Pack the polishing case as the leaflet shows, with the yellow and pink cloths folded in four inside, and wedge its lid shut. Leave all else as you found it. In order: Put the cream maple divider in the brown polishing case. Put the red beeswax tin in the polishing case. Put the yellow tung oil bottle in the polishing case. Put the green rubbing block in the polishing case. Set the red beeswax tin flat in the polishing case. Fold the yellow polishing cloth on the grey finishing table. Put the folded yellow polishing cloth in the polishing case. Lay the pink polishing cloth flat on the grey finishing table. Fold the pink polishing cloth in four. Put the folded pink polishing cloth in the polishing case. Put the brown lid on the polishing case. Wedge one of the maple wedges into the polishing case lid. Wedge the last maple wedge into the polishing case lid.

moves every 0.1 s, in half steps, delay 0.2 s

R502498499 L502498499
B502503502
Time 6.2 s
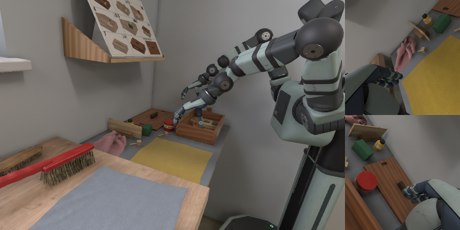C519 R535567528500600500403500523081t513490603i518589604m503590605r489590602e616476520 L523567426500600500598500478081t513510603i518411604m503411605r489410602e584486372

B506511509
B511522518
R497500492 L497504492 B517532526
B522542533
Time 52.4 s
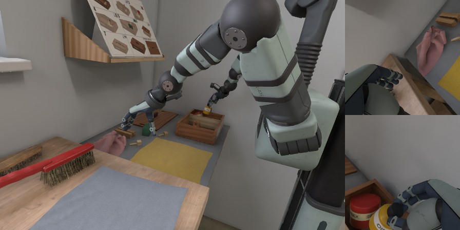C519 R568581547460591506513499599016t513525604i521555605m505552604r492536547e597477491 L480567402500600500592499462081t513510603i518411604m503411605r489410602e531486338

Rm500493497e488514516
R502502496
hold
Rt503522492m500492497
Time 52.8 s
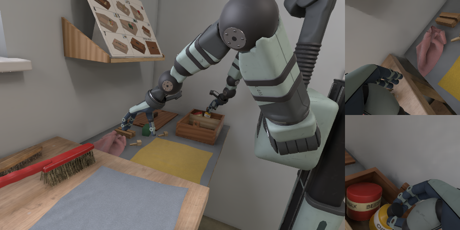C519 R568588547460591506514500599016t513525604i521555605m505552604r492537547e595480495 L480567402500600499592499462081t513510603i518411604m503411605r489410602e531486338

hold
hold
R500498500
hold
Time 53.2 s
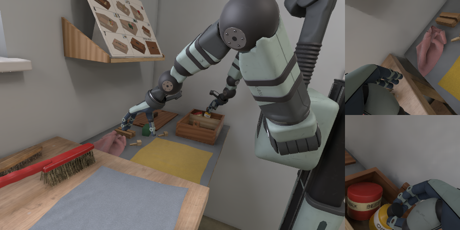C519 R568588547460591506514500599016t513525604i521555605m505552604r492537547e594480495 L480567402500600500592499462081t513510603i518411604m503411605r489410602e530486338

hold
R501500498
hold
hold
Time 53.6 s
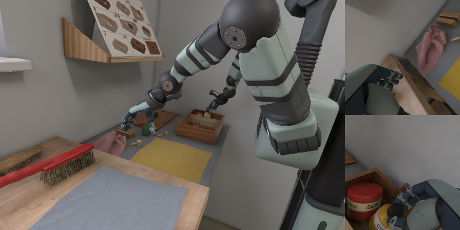C519 R568588547460591506514500599016t513525604i521555605m505552604r492537547e594481495 L480567402500600500592499462081t513510603i518411604m503411605r489410602e530486338

R499500497504500491500t502521492m500493498
R495504497508500477500
R491504496509500471500
R494504495508500473500
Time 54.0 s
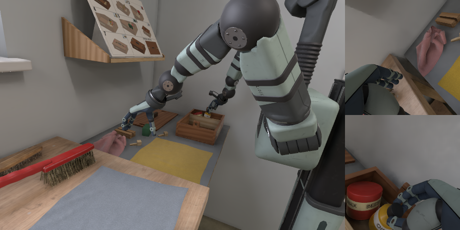C519 R568589547464593508514497599016t513525604i521555605m505552605r492537547e592481494 L480567402500600500592500462081t513510603i518411604m503411605r489410602e530486338

R497502496506500483500
hold
hold
hold
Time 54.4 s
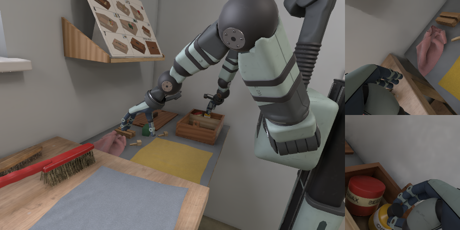C519 R567590546480597512513490599016t513525604i521555605m505552605r492537547e580484487 L480568402501600500592499462081t513510603i518411604m503411605r489410602e530486338

hold
hold
R503500499501500498500
R504504502499500493500
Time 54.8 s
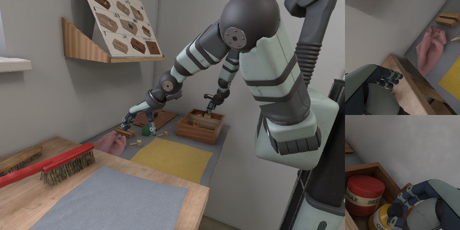C519 R567590546480597512513490599016t513525604i521555605m505552605r492537547e579484487 L480567402500600500592499462081t513510603i518411604m503411605r489410602e531486338

R504508502499500493500
R504510502t503520493m500494497
R503510499
R503510499
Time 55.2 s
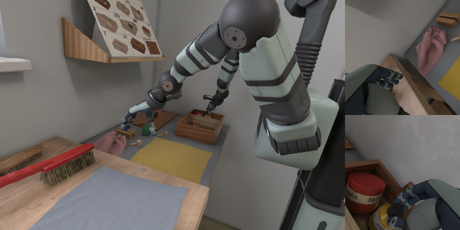C519 R568592547483598512512490599016t513525604i521555605m505552605r492537547e578485487 L480567402500600500592499462081t513510603i518411604m503411605r489410602e531486338

R503510499
R503510499500500500500t503522491i497485494m500493497
R501510498
R501510498
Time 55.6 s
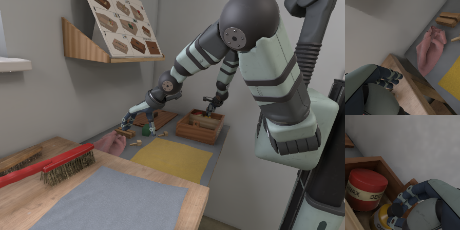C519 R568594547483598512512490599016t513525604i520555605m505552604r492537547e576487488 L480567402500600500592499462081t513510603i518411604m503411605r489410602e531486338

R503510499t504525490i497483494m500491497
R503510499t504527488i497482493m500490496
R501508498
R503498499m500491496
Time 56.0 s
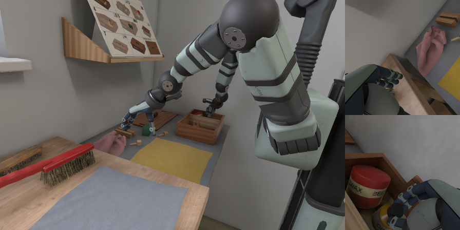C519 R568596547483598512512490599016t513525604i519555605m505552604r492537547e575489490 L480567402500600500592499462081t513510603i518411604m503411605r489410602e531486338

hold
hold
hold
hold
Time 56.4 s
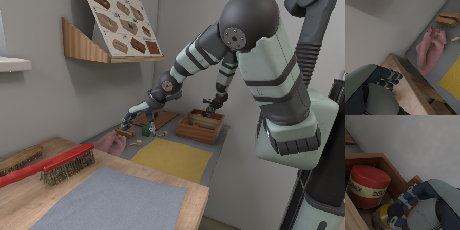C519 R568596547483598512512490599016t513525604i518555605m505552604r492537547e575489490 L480567402500600500592499462081t513510603i518411604m503411605r489410602e530486338

hold
R501500498t502519493i499487496m500494498
Rt500506498i500496499m500498499
Rt500499500i500501500m500501500
hold
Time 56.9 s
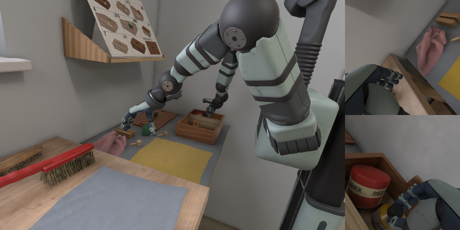C519 R568596547483598512512490599016t513525604i519555605m505552604r492537547e575489490 L480567402500600500592499462081t513510603i518411604m503411605r489410602e531486338

Ri499501500m500501500
Rt500499500m500501500
Rt500497500i500503500m500504500
Rt500492500i500507500m500509500r500499503
Rt500489500i501511499m500512500r500498505
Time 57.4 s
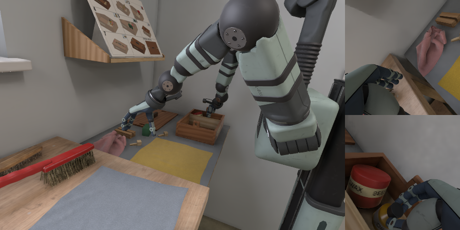C519 R568596547484598512512490599020t513523604i518558606m505554605r492537547e575489489 L480567402500600500592499462081t513510603i518411604m503411605r489410602e531486338

Rt500489500i501511500m500512501r500498506
Rt500489500i501511500m501513501r500499505
Ri501507500m501514500r500499503
R503496504i501503500m501513499
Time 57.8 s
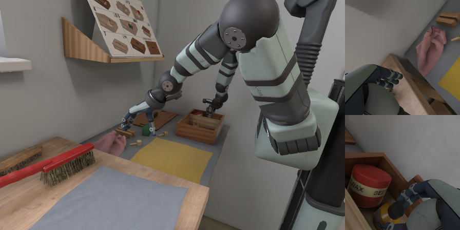C519 R568597546483598512512490599042t513512604i519569605m505564605r492534552e575489489 L480567402500600500592499462081t513510603i518411604m503411605r489410602e531486338

Rm500510499r500500501
Rm500508499r500500501
Rm500505500
hold
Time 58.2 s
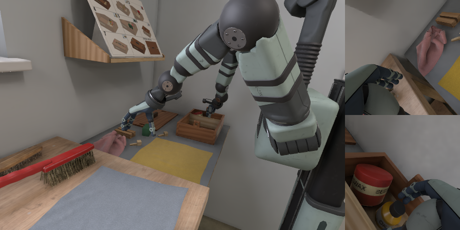C519 R568597546484598512512490599055t513506604i520574605m506575605r492534555e575489489 L480567402500600500592499462081t513510603i518411604m503411605r489410602e531486338

Rt499499500m500503500
R503490504t499498500m499502499
R503460504m499501499
R498426499500498500500t500499500m499501499
R477410487499488497500m499500500
R452416471500476496500m500497501
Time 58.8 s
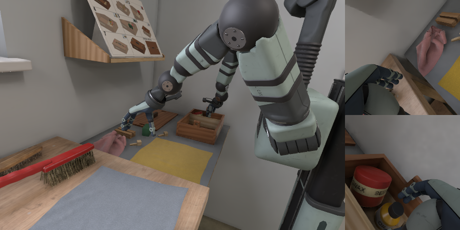C519 R568594547484598512512490599057t512505604i520574605m505576605r492534555e577486488 L480568402501600500592499462081t513510603i518411604m503411605r489410602e531486338

R422454455499462493500
R400492444498452490500m501497500
R390512442498448490500
R392516443498448490500
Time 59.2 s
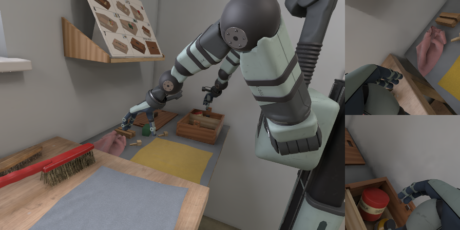C519 R555578539486599508491490599056t512505604i520574605m505575605r492534555e583477475 L480567402500600500592500462081t513510603i518411604m503411605r489410602e530486338

R393516441497448492500
R394514439497448492500
R396514438497448492500
R392516438498446490500
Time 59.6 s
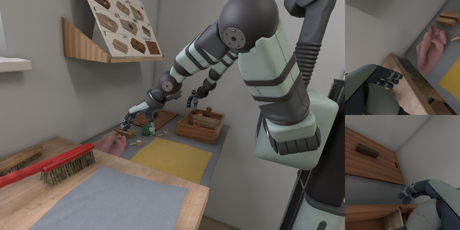C519 R532582527491600502454494588056t512505604i520574605m506573605r492534555e576480472 L480567402500600500592499462081t513510603i518411604m503411605r489410602e531486338

R391516440498448490500
R393516441497448492500
R396516440497448492500
R396518440497448492500
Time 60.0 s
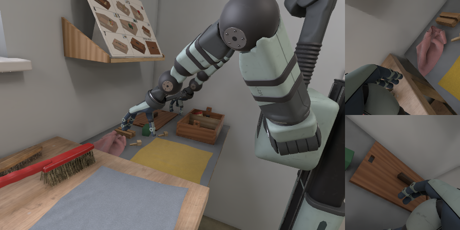C519 R512585516498600499426499568056t512505604i520574605m506573605r492534555e570485472 L480567402500600500592499462081t513510603i518411604m503411605r489410602e531486338

R397522441499450493500
R405528444499452493500
R426526456499462493500
R450520470500474496500
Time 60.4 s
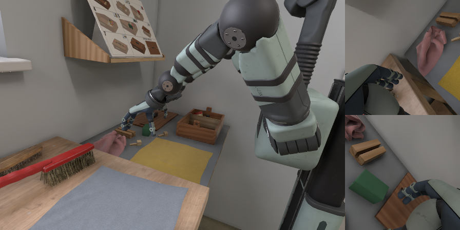C519 R489589503505600498407505535056t512505604i520574605m506573605r492534555e561496474 L480567402500600500592499462081t513510603i518411604m503411605r489410602e531486338

R476510484
R496502494499496502500
hold
R504498502
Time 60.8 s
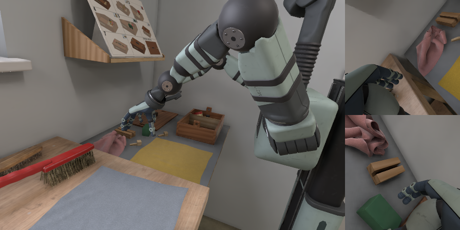C519 R477593496509600499402509516056t512505604i520574605m506573605r492534555e555506475 L480568402501600500592499462081t513510603i518411604m503411605r489410602e531486338

hold
hold
hold
R504498502
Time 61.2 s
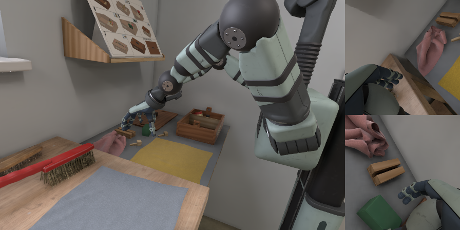C519 R477593496509600499402509515056t512505604i520574605m506573605r492534555e555506475 L480567402500600500592499462081t513510603i518411604m503411605r489410602e531486338

hold
hold
R502500501
R504510500500502500500
R507522499
